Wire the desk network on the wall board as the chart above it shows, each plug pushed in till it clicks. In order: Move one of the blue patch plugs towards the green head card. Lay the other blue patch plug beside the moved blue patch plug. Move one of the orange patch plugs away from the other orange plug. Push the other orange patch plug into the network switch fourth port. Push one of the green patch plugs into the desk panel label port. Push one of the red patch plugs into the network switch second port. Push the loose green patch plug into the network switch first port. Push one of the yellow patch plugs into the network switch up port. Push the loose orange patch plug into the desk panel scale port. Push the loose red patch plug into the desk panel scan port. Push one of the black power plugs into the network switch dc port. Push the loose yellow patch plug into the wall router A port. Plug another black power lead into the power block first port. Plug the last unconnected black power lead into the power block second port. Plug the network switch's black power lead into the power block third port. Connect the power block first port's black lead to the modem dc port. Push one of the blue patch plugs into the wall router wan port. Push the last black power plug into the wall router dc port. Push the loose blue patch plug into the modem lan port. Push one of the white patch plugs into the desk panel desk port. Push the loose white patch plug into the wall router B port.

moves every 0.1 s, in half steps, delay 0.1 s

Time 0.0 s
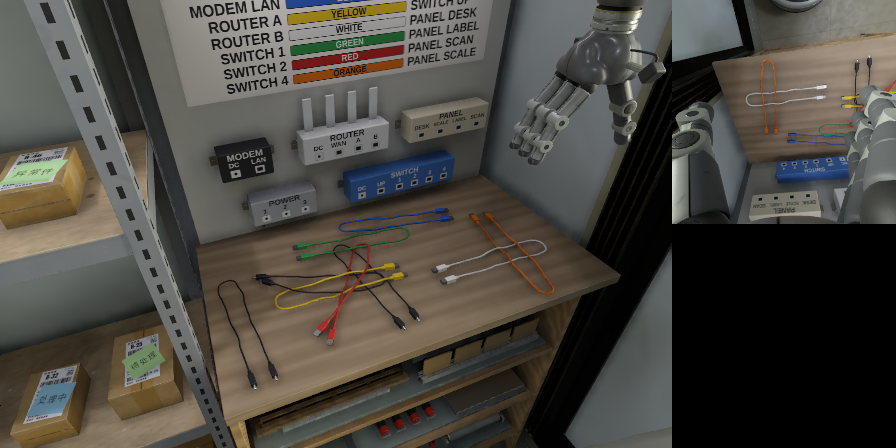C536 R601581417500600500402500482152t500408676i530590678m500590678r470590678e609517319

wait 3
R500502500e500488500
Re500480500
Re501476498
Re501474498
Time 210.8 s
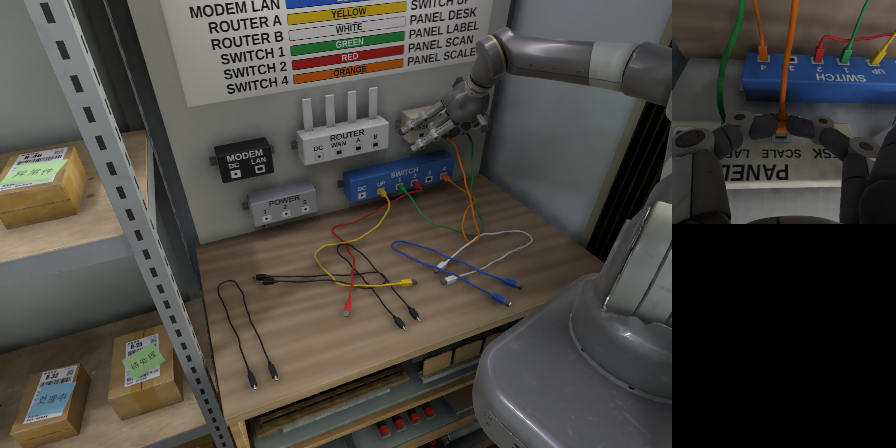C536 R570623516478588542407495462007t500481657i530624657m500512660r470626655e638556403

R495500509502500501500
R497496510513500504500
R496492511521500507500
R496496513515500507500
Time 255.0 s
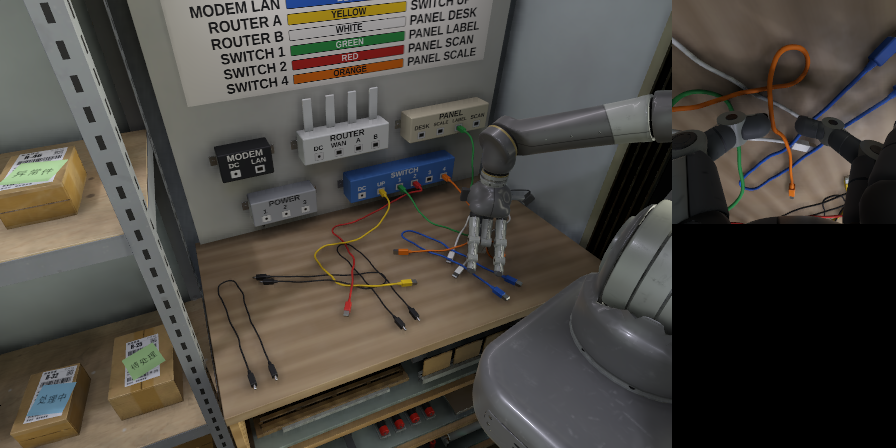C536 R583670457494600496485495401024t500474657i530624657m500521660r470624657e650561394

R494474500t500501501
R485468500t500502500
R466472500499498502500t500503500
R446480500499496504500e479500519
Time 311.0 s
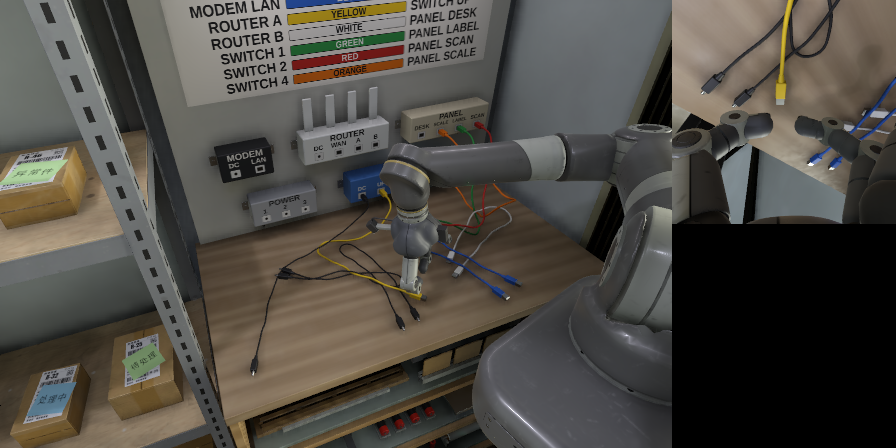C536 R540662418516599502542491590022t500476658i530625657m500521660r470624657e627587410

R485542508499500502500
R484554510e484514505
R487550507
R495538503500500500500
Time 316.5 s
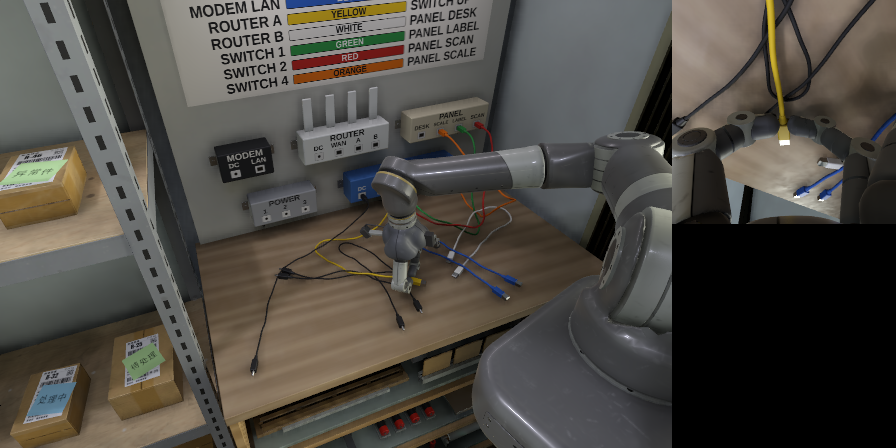C536 R537675430516599500542493590007t500483657i530625657m500514660r470626655e622591412

R500504500
hold
hold
hold
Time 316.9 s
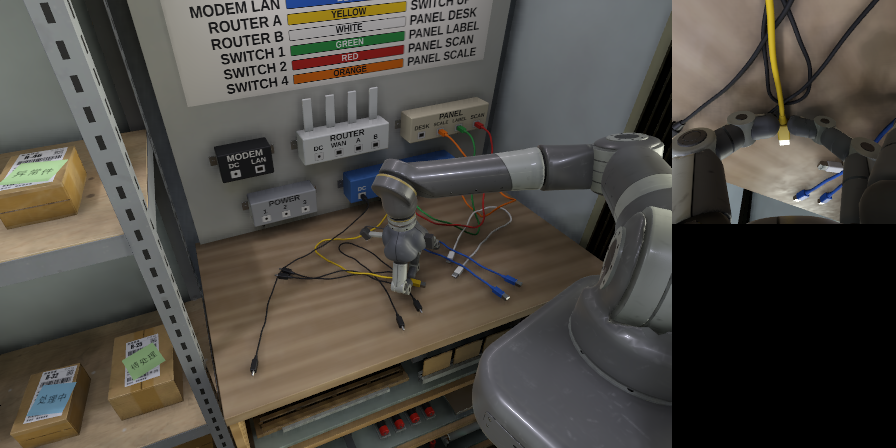C536 R537676430516599500542493590007t500483657i530625657m500514660r470626655e622592412

Rt500496501i500500499m500492495r500499502
Rt500492501m500509500
Rt500491501i500501499m500511500
Ri500505496m500512501
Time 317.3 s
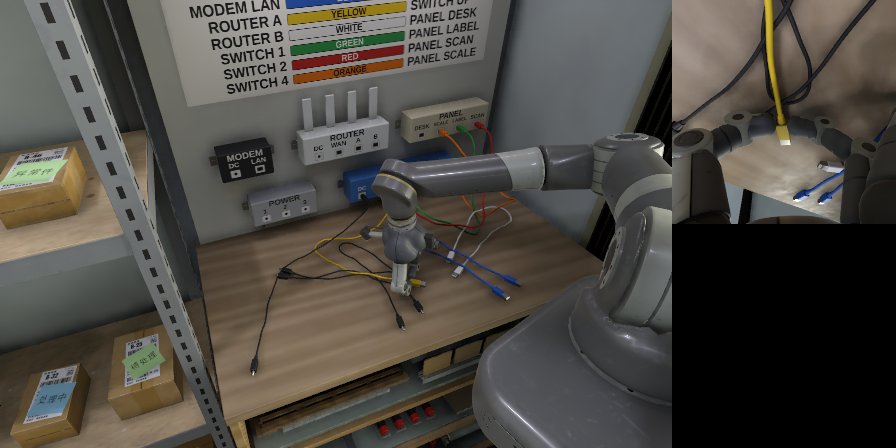C536 R537676430516599500542493590014t500478658i530621660m500516659r470626656e622592412

Rt500498500i500505496m500504501
Rt500501499i500502498m500499500
R500502500t500502500m500497500
R500504500i500501499
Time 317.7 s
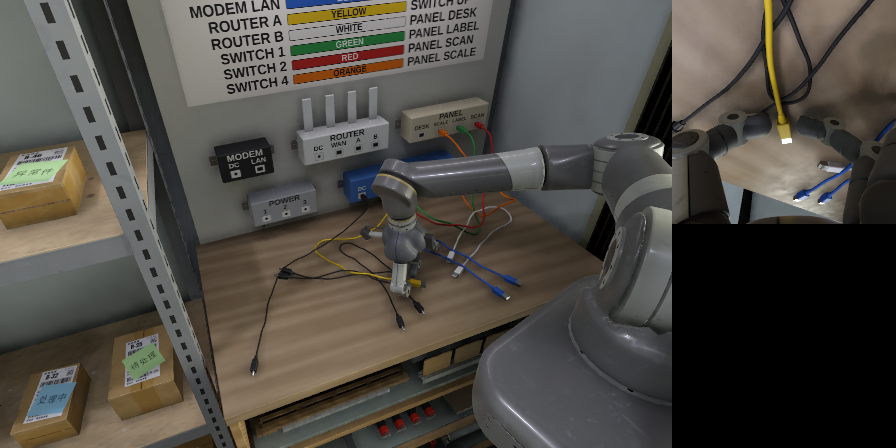C536 R537676430516599500542493590024t500475658i530624658m500523660r470625657e622592412

R500506500
R500506500
R500508500i500502498
hold
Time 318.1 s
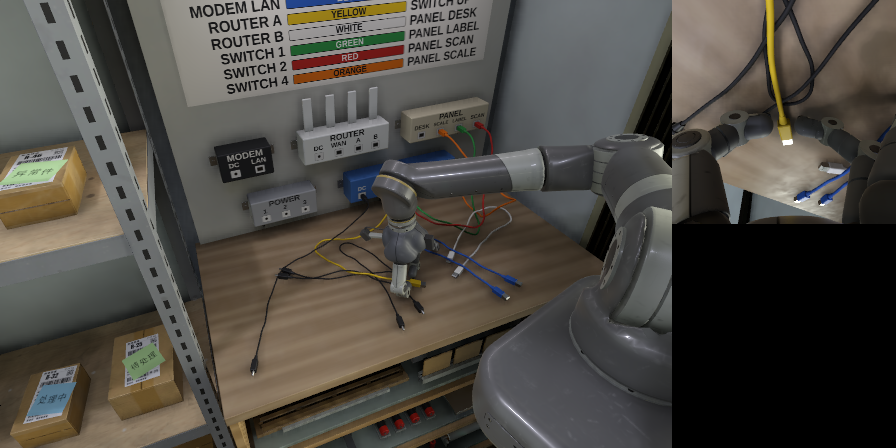C536 R537677430515599500542493590021t500477657i530624658m500521660r470625657e622592412

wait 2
Ri500502498m500499500
Rt500503501m500495500
hold
Rt500499501m500495500
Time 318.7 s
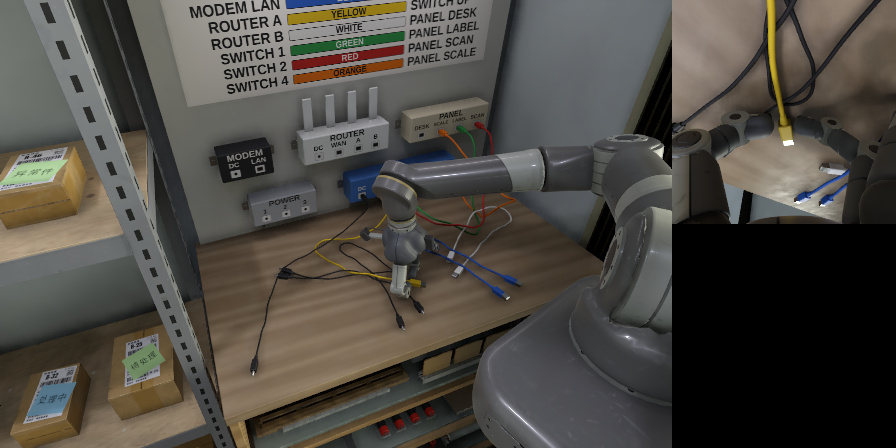C536 R537677430515599500542493590019t500478657i530622659m500520660r470625657e622592412

Rm500495500
Rm500495500
Rm500495500
Rm500495500
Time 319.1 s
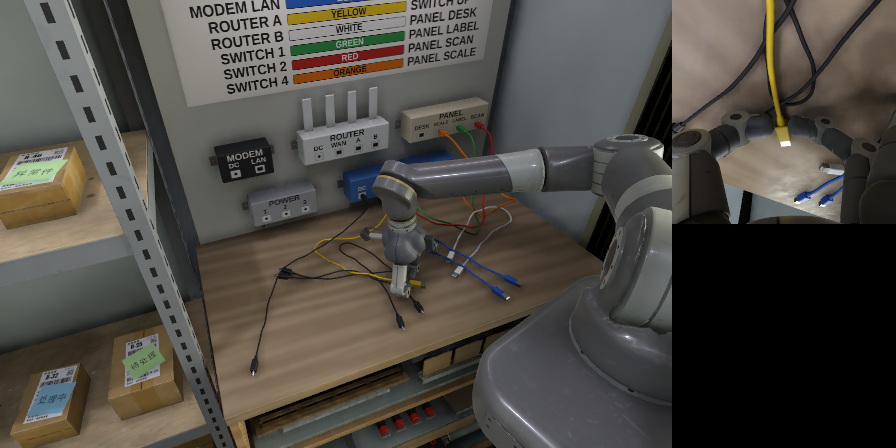C536 R537677430515599500542493590012t500478657i530622660m500514660r470625657e622592412

Rt500504500i500502498m500493497r500499501
Rt500512495i500499501m500482488r500496503
Rt500520490i500496504m500472478r500493506
R501500503t500522489i500493506m500470476r500492506
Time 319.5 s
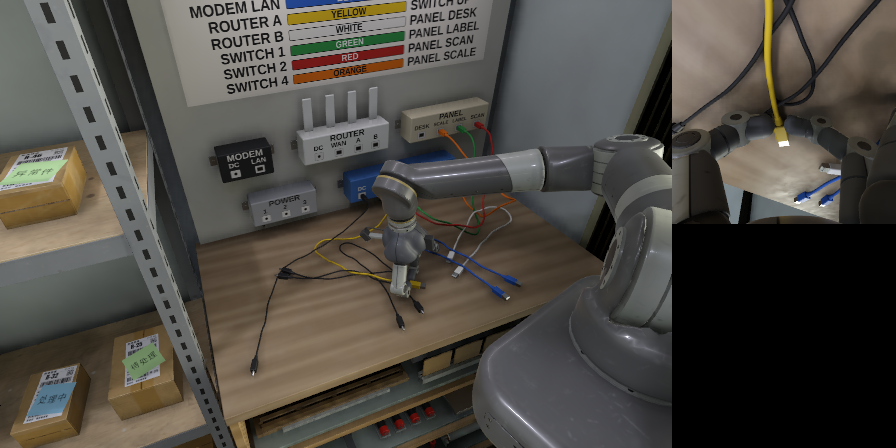C536 R537677430515599500542493590008t500479656i530621660m500510660r470623658e622592412

R501492503i500492506m500469476r500492506
R501474503i500492506r500492506
R500452500t500521488i500493505m500467475r500492505
R500448500i500494504m500467474r500492505e503472503
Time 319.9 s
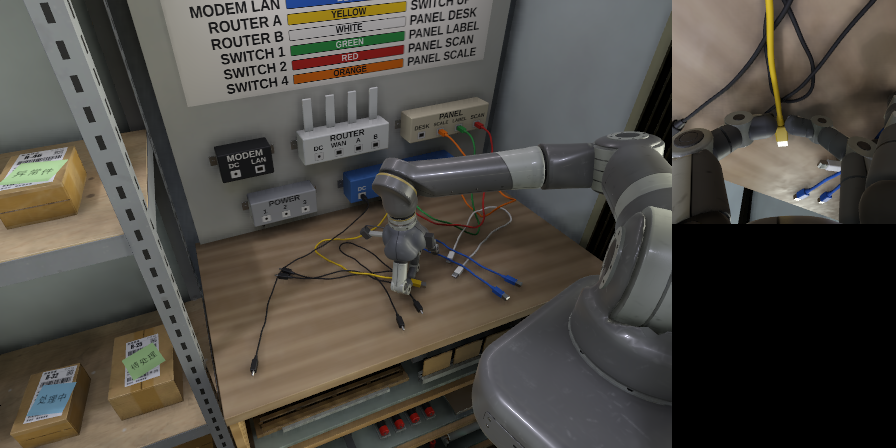C536 R537674430515599500542493590007t500481657i530613667m500511661r470614666e622590412

R500458500t500521487r500492505e504482501
R500476500i500497502r500492505
Ri500497502r500492505
hold
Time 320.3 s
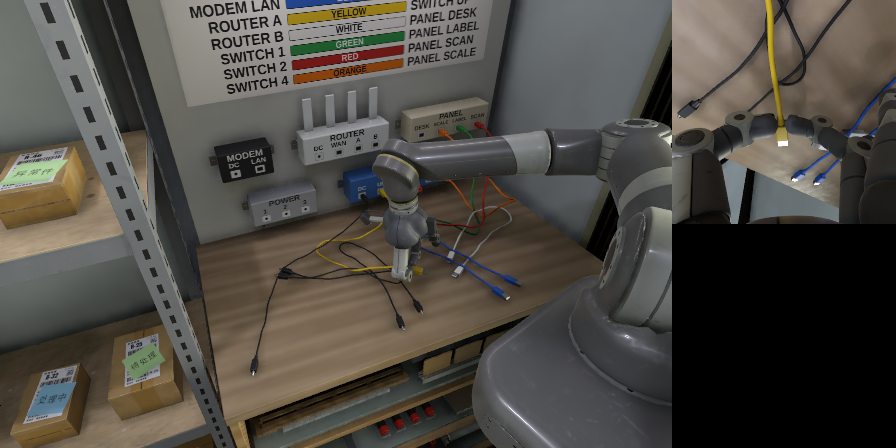C536 R537665430515599501542493590007t500481657i530607671m500511661r470604672e623585413

hold
Ri500508494r500511493
Ri500513491r500519488
Ri500514490r500519487
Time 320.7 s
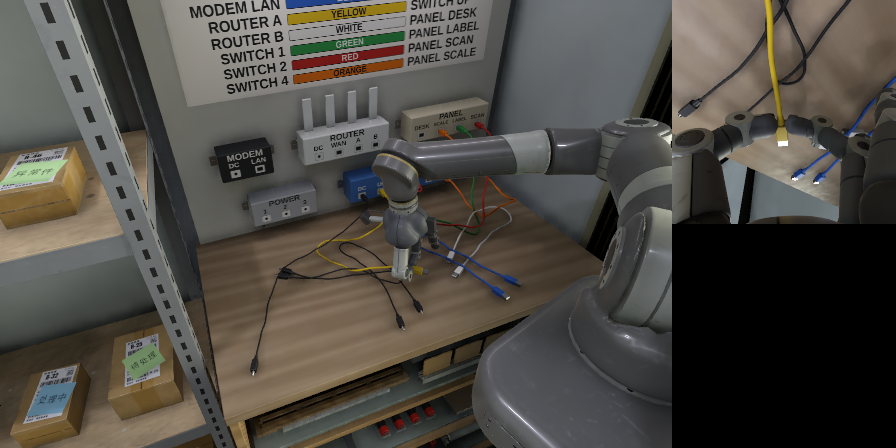C536 R537665430516599500542493590007t500481657i530606672m500511661r470601674e623585413

Ri500514489r500516487
Ri500509492r500511490
Ri500507494
hold
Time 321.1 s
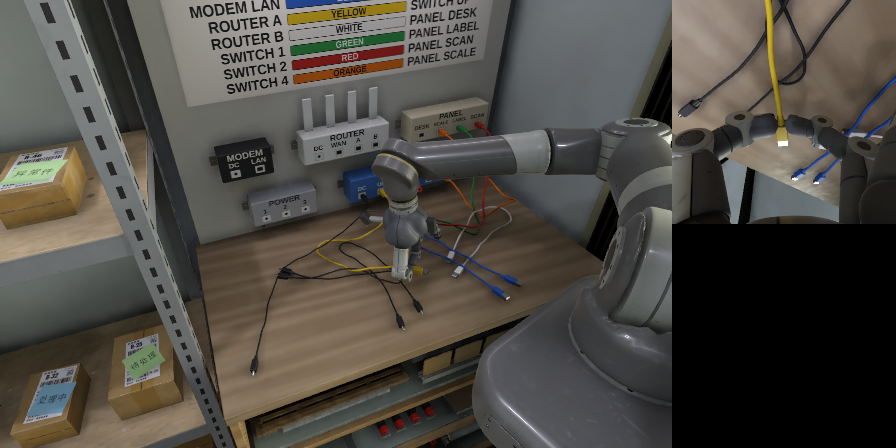C536 R537665430516599500542493590007t500481657i530622659m500511661r470622659e623585413

hold
hold
R496492505500492500500
R494486513500480500500
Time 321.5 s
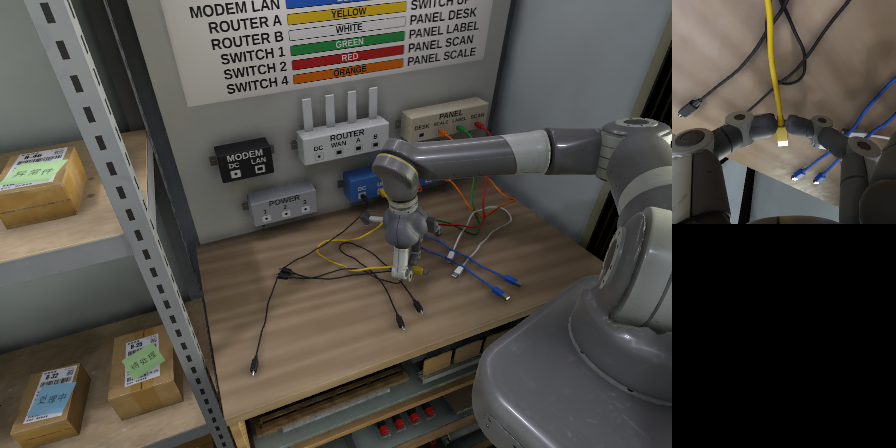C536 R537665430516599500542493590007t500481657i530626656m500511661r470626655e623585413

R491478522498466499500
R489470530499452497500e484458510
R486462538499442497500e482448511
R486458539499436497500
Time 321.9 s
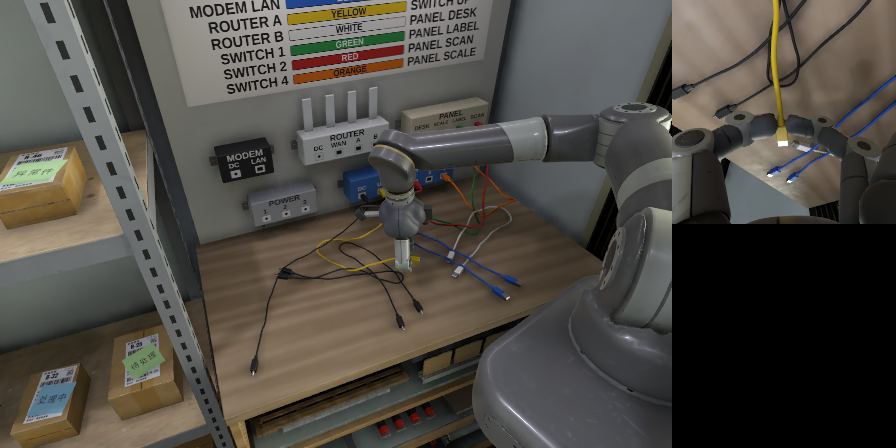C536 R535660435516599504518493598007t500481657i530626656m500511661r470626655e620578414

R485456541501436498500e486450504
R485456541501436498500e489452501
R485458541501434498500e490450499
R482458543501434496500e492456498
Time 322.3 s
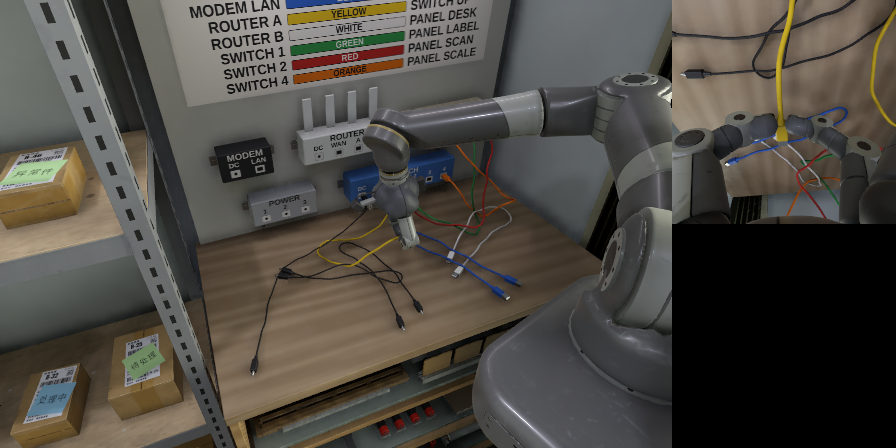C536 R532651444514598511468494595007t500481657i530626656m500511661r470626655e617566415

R485456541501434496500e495462496
R485456541503434499500e500464494
R485456541503436499500e504470493
R485458541503436499500e500472494
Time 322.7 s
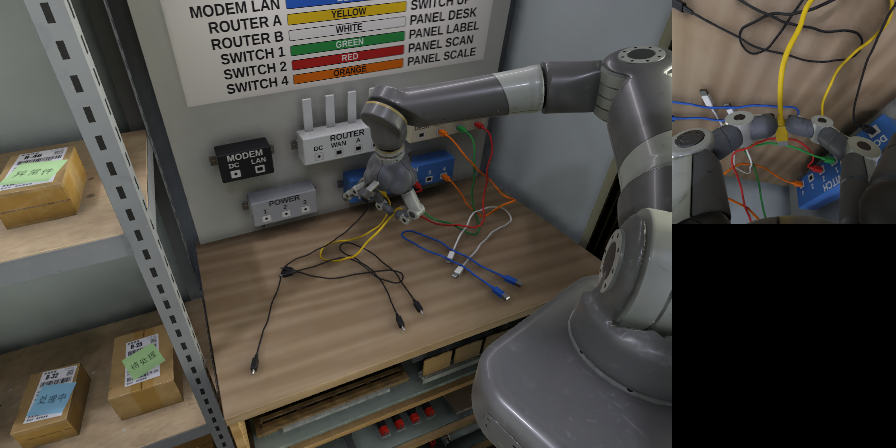C536 R528641454509598518425495566007t500481657i530626656m500511661r470626655e615557415

R485460541503434499500e504476493
R485458541503434499500e504478493
R486456539503434499500e504480493
R485456541504436499500e504486495
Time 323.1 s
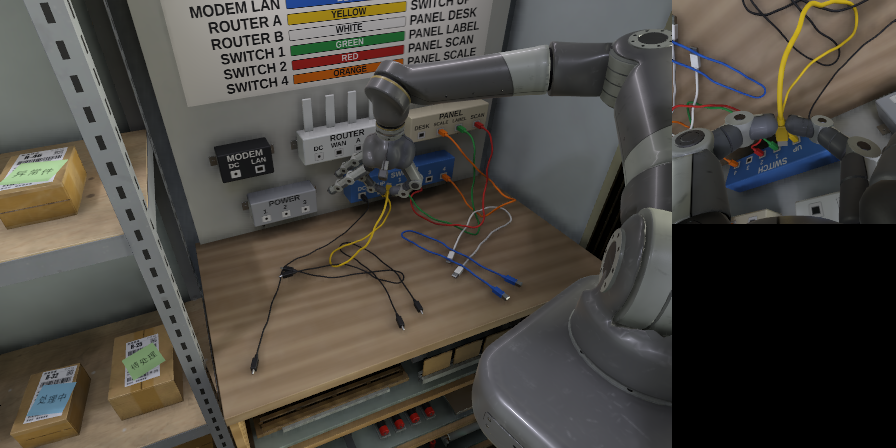C536 R524632463500598522402496520007t500481657i530626656m500511661r470626655e616551413

R484462543504438499500e501492498
R484466545504444501500e496496501
R483476549502458501500e484500505
R480488550502472501500e474508511
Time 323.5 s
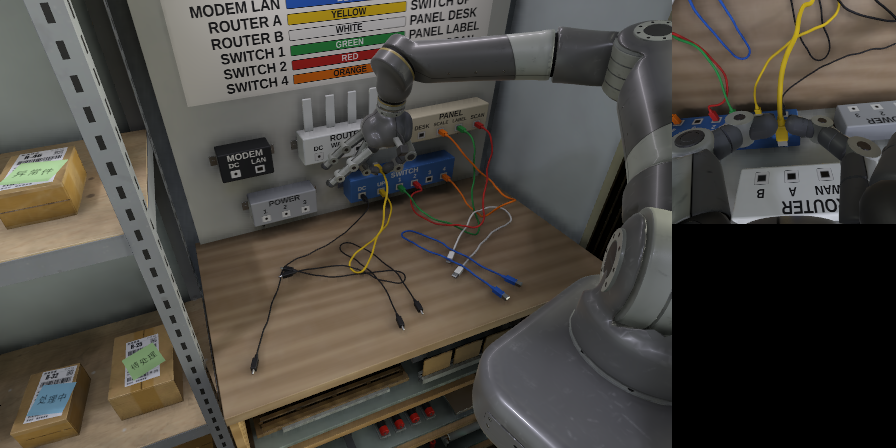C536 R521623473490597522404496472007t500481657i530626656m500511661r470626655e615548413

R480500550502486501500e469512513
R481506547e464510514
R487506536e474512511
R493504523
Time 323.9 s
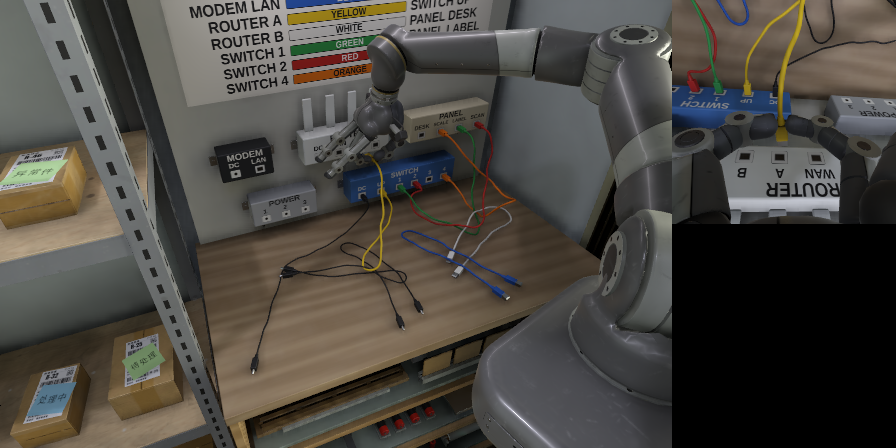C536 R516622484487597520409496460007t500481657i530626656m500511661r470626655e608550416

R497502510
R499500502
hold
R500500500500498500500
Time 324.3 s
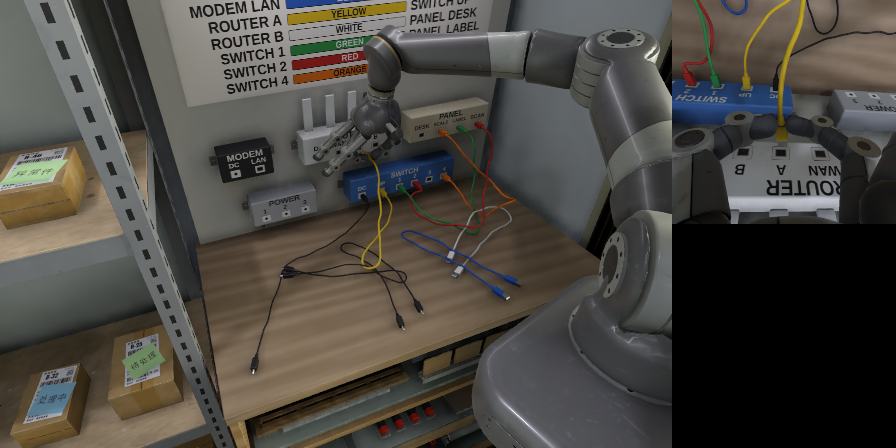C536 R515623487487597521408496460007t500481657i530626656m500511661r470626655e605552417

hold
hold
R496498505500506500500
R493496510500510500500
